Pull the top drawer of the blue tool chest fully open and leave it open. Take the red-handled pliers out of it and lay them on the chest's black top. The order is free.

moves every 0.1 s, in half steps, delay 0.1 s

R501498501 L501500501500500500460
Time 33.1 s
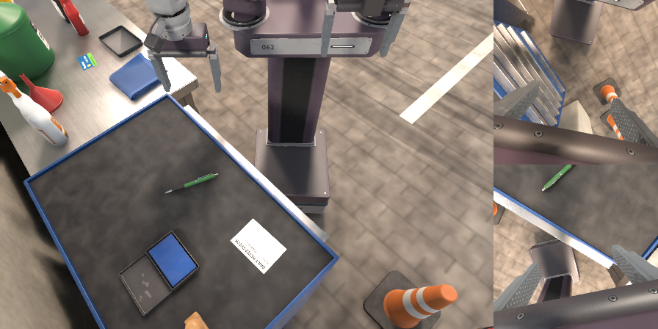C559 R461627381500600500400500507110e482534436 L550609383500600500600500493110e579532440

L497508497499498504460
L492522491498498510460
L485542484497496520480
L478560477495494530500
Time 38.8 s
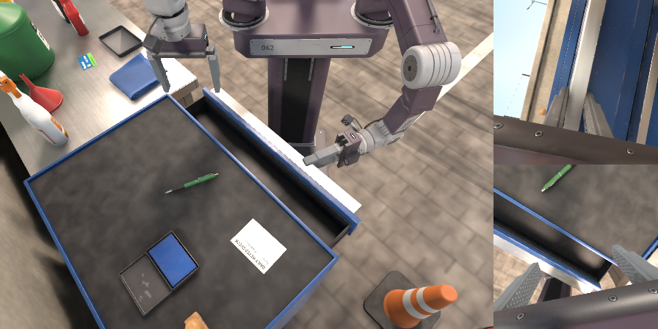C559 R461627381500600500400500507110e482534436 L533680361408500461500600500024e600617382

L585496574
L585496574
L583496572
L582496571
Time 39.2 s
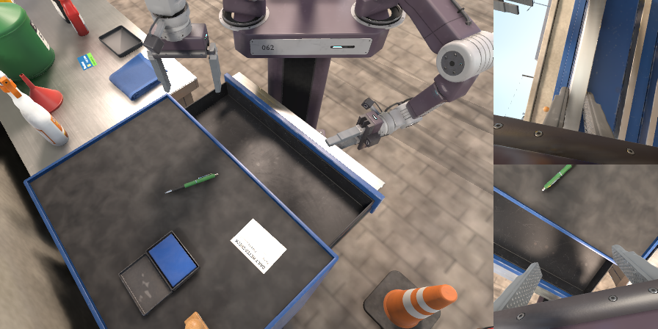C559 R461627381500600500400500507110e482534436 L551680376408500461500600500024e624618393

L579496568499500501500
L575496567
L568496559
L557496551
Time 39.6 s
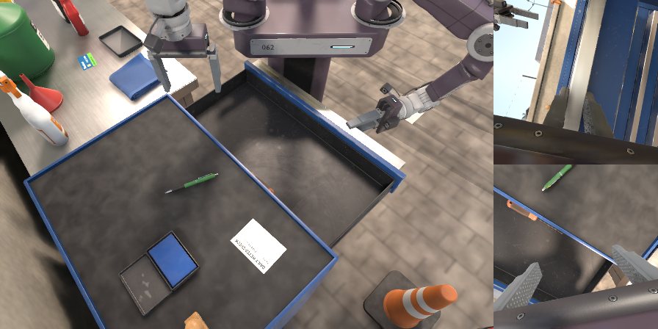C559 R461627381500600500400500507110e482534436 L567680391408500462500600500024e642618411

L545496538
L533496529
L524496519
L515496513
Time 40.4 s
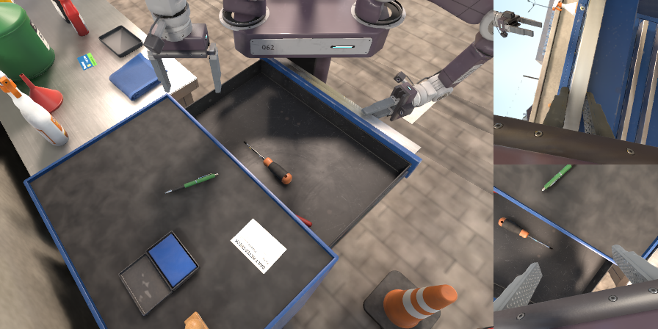C559 R461627380500600500400500507110e482534436 L577680399408500462500600500024e649617422

hold
L508496506500500500540
L508496506500500500540
L506498506500500500537
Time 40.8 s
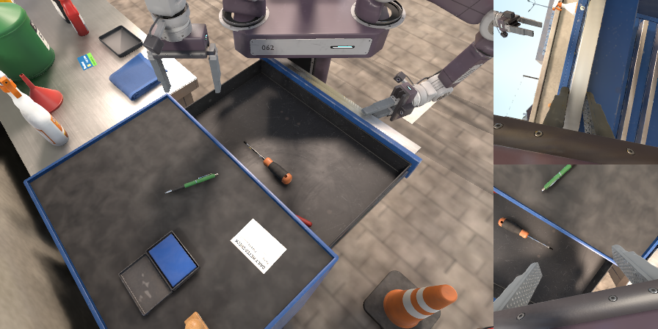C559 R461627381500600500400500506110e483534436 L577679400408500462500600500044e649617423

L500500503
L510500513
L528496526501500499500
R499498501 L544480540511498497500
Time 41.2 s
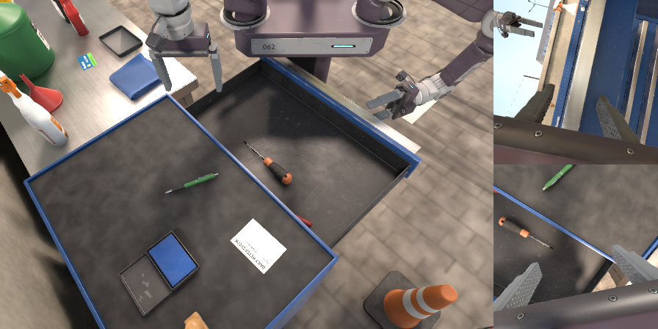C559 R461627381500600500400500507110e482534436 L580679402408500461500600500066e651616427

L549460542520496495500
L526430522528496492500
L497410494534498492500
L471410467537498492500
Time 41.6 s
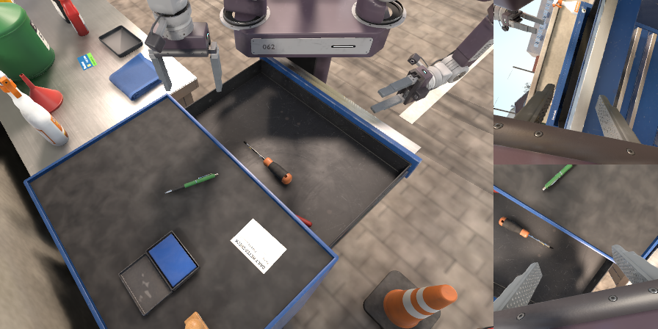C559 R462627381500600500400500507110e483534436 L587669407409510459504599516066e653595433

L454424447537496492500
L445450434537494492500
L442476428536494491500
L442496425536494491500
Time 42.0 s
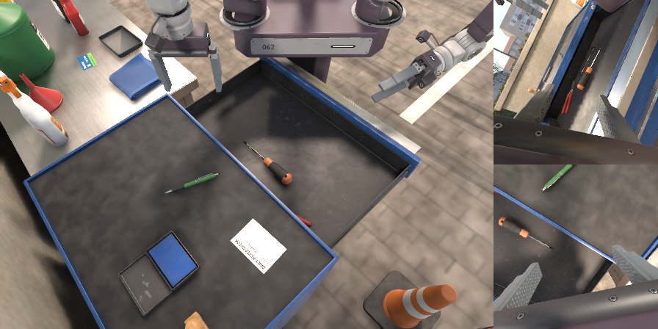C559 R461627381500600500400500507110e483534436 L578656396412527462510590542066e640573418

L441508424537494492500
L439514425537494492500
L441516427536494491500
L442516428536492491500
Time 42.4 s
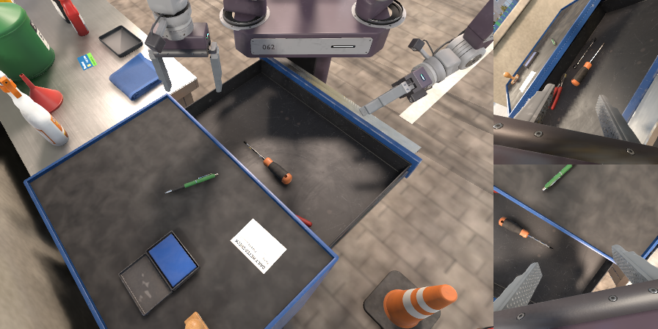C559 R461627381500600500400500507110e483534436 L566658381415542469514575565066e620565401

L442516428537492489500
L442516428537492489500
L441514427536492491500
L439514425536492491500
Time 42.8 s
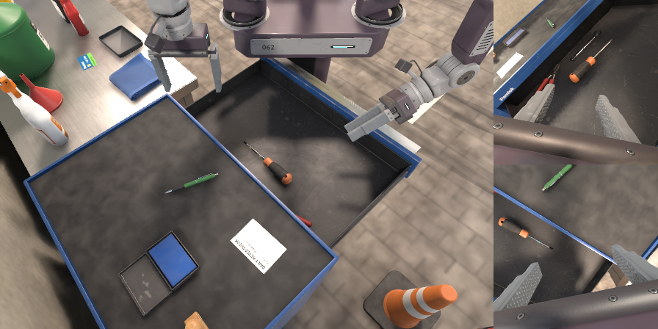C559 R461627381500600500400500507110e483534436 L554662366420556479515554583066e602562394

L438516424537494489500
L436518422537494489500
L435524424536494491500
L432536429534492492500
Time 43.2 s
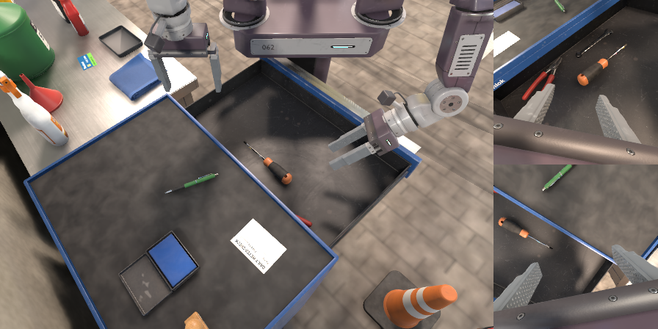C559 R461627381500600500400500507110e483534436 L543665352424565491516532594066e591565389

L432548435533492491500
L439554451528494492500
L451554467520496495500
L466546482511496497500
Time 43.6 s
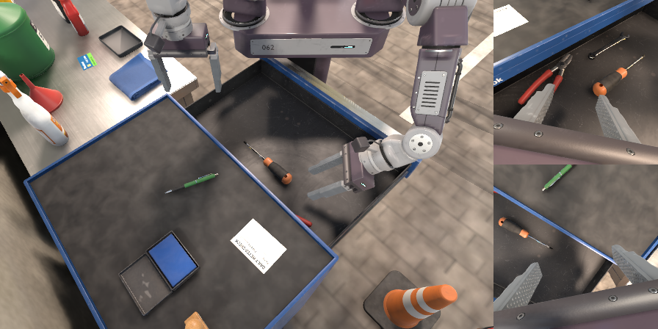C559 R461627381500600500400500507110e483534436 L530674338429570505513507599066e581582382

L478532491
L489516497
hold
hold
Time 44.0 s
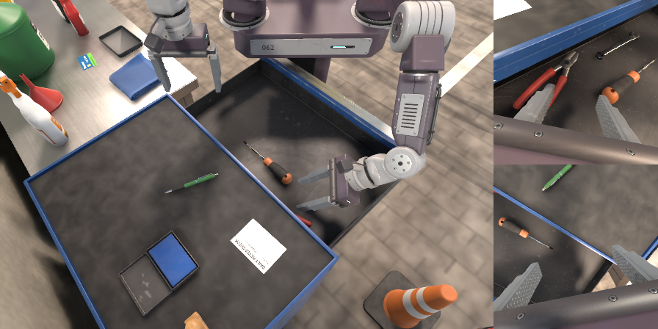C559 R461627381500600500400500507110e483534436 L525681336430571507512502599066e577592380

hold
L494504500
L487510496
L478518491497502500500
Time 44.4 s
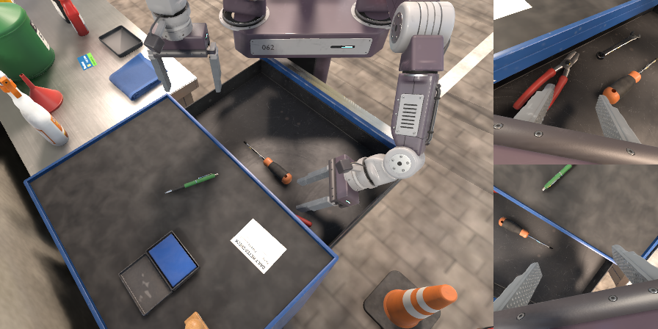C559 R461627381500600500400500507110e483534436 L524682335430571507512502599066e576594380

L472524488
L472530488
L475532491
L482528495
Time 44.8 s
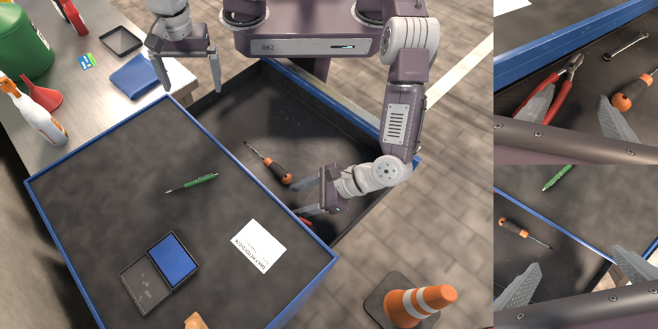C559 R461627381500600500400500507110e483534436 L518688333430571507513503599066e573604379

L487524498
L493516501
L496510501
hold
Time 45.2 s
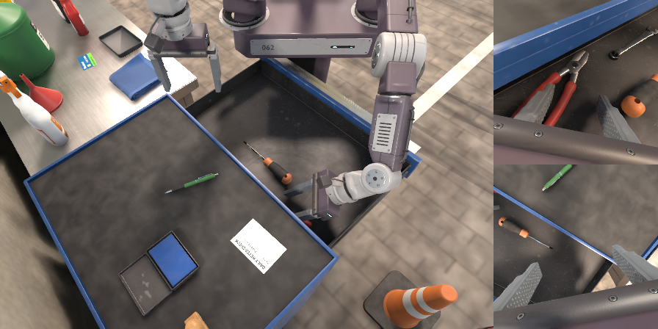C559 R461627381500600500400500507110e483534436 L515693332430571507513503599066e572609380

hold
hold
L508498506500500500460
L514498512500500500460
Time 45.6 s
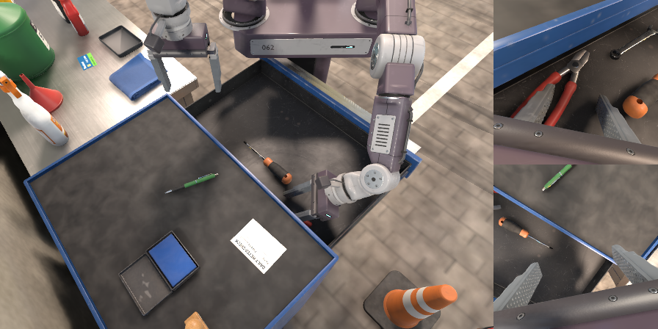C559 R461627381500600500400500507110e483534436 L516693332430571507513503599066e572609380

L520498515500500500460
L519500517500500500464
L517500514
R501498501 L512500513
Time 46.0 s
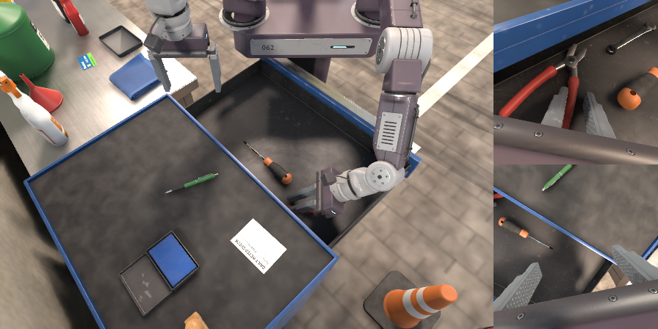C559 R461627381500600500400500507110e483534436 L519693334429571506512504599013e574604379

hold
hold
hold
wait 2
L504492504
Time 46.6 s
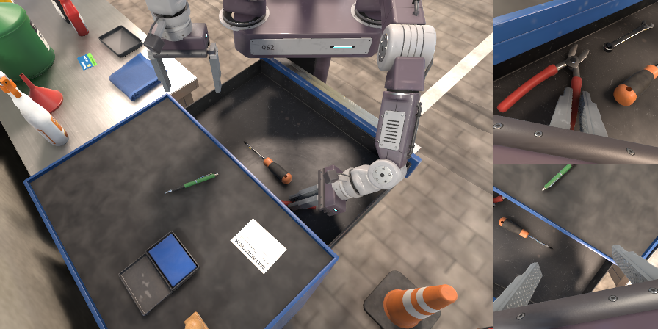C559 R461627381500600500400500507110e482534436 L520693335429570506512504599013e574604379

L510482507
L520470512
L531462520
R501498504 L545458535
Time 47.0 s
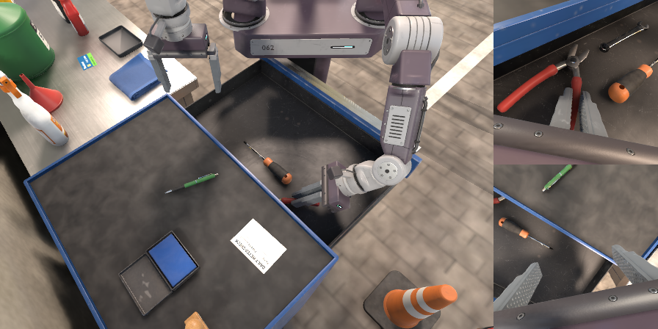C559 R461627381500600500400500507110e483534436 L523688337430571506512503599013e576596379

L554456545
L549438545501496501500
L533414540501490501500
L512398530501482501500
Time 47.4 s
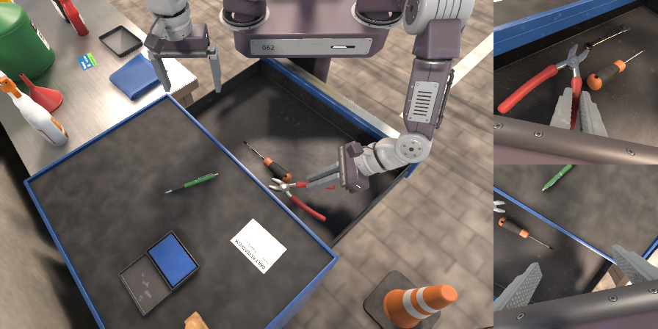C559 R461627381500600500400500507110e482534436 L533676346429571503508503600013e582578383

L497396520500476500500
L488404514500478500500
L490420510501482501500
L494442508501488501500
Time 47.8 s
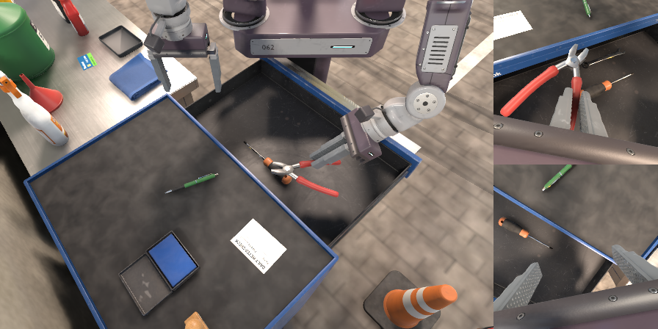C559 R461627381500600500400500507110e482534436 L532657349430571492492503600013e581559394

L497464506500492503500
L500482503
L501492501
L501496501500500500500
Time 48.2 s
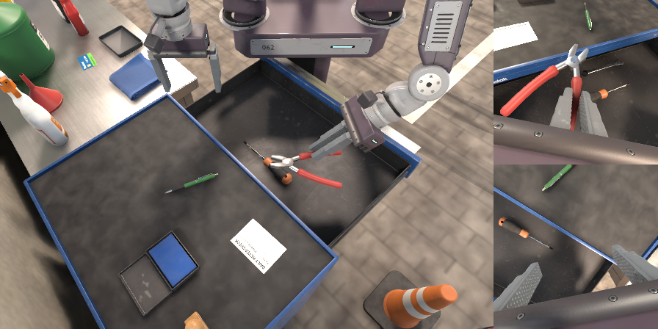C559 R461627381500600500400500507110e482534436 L531652349430570490488503599013e581555397

hold
hold
L489498500499498501500
L476498495499496501500
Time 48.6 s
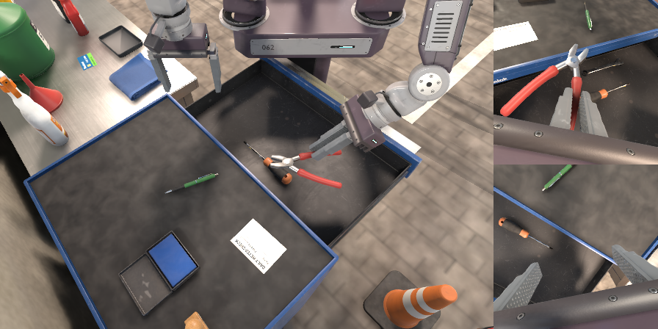C559 R461627381500600500400500507110e482534436 L530652349430570489488503599013e581555397

L455498488499494501500
L437498480500490500500
L417500474500484500500
L406500471499480501500
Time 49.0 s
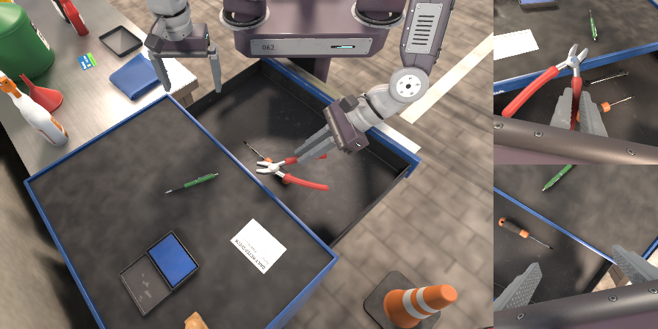C559 R461627381500600500400500507110e482534436 L518653345431571485481502598013e573556396

L399500470499480501500
L397498468499480501500
L396498467499478501500
L396498467499478501500
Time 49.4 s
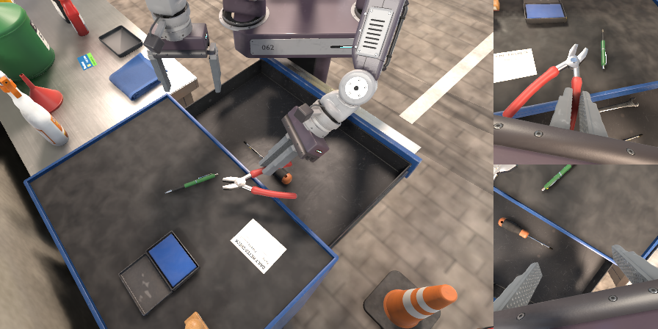C559 R461627381500600500400500507110e483534436 L499654339434571476468502595013e563559397

L396498467497478503500
L397498468497480503500
L402500470499482501500
L407504470499486501500
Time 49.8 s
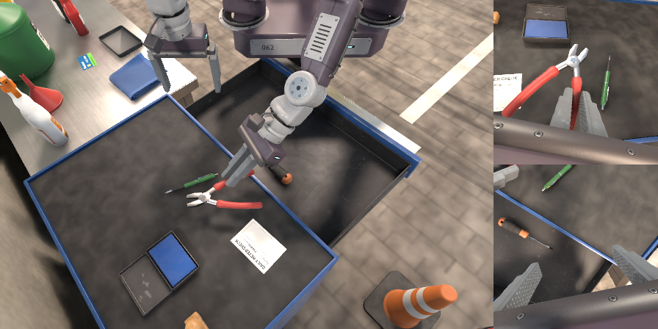C559 R461627381500600500400500507110e483534436 L475655332439571466454502589013e547570398

L423516474
L440530480497496503500
L462538487
L482536493
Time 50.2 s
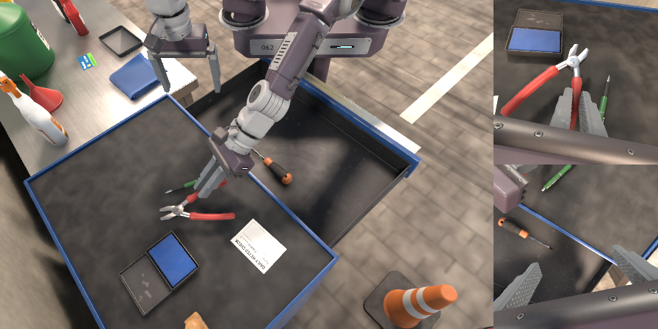C559 R461627381500600500400500507110e483534436 L462661328440571463450502587013e540585397

L494528497
L500518500
L501508501
hold
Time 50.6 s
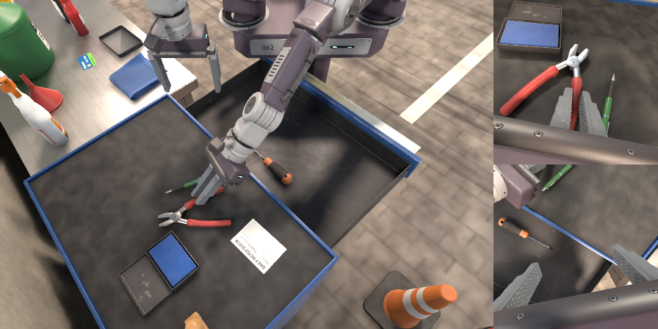C559 R461627381500600500400500507110e483534436 L460666327439570463450503587013e539589396

hold
L503500503500500500527
hold
hold
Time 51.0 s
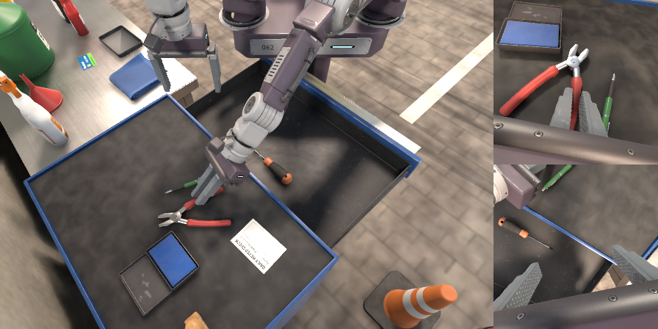C559 R461627381500600500400500507110e483534436 L460666327440570462450503586034e539589396

hold
L504496501
L504484504
L507468507
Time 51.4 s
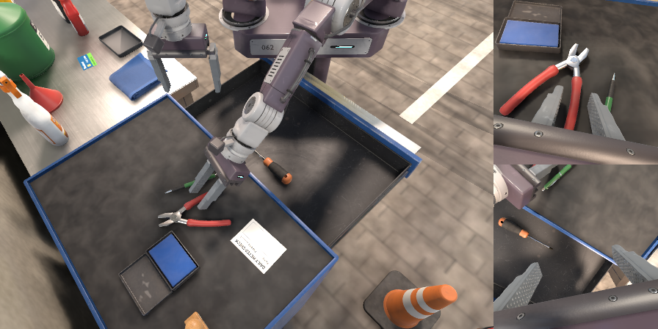C559 R461627381500600500400500507110e483534436 L461666327439570463450503586040e539589396

L511444512
L517424517
L522406523
L525402526
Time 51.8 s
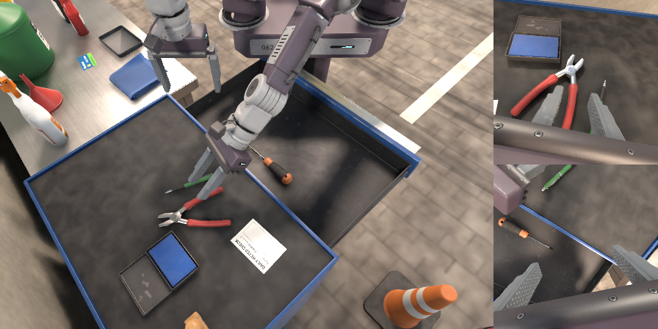C559 R461627381500600500400500507110e483534436 L463653329439570462450503586040e540579398

L524412525
L521428522
L517448514
L513466510
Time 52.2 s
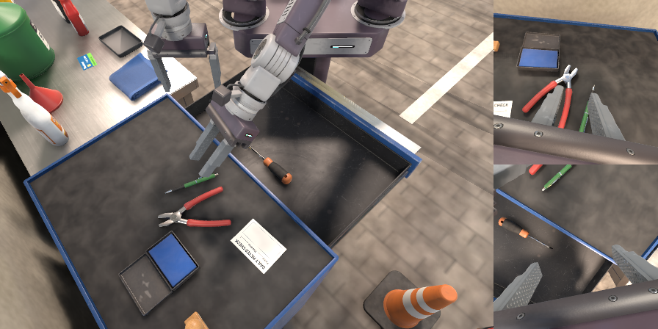C559 R461627381500600500400500507110e482534436 L467636334439570462450503586040e546563405

L507484507
hold
hold
hold
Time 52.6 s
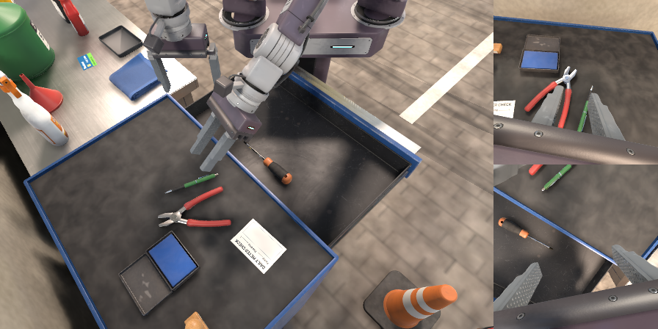C559 R461627381500600500400500507110e482534436 L468634334439570463450503586040e547561405

hold
hold
hold
hold
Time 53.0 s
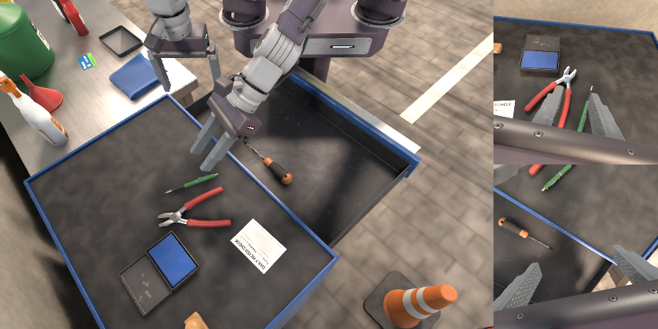C559 R461627381500600500400500507110e482534436 L468634334439570463450503586040e547561405

hold
hold
hold
hold
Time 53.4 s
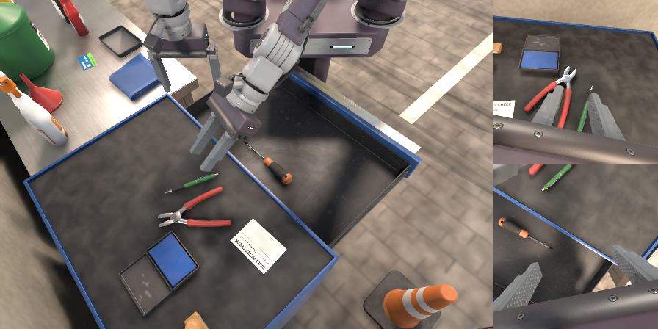C559 R461627381500600500400500507110e482534436 L468634334439570463450503586040e547561405

done
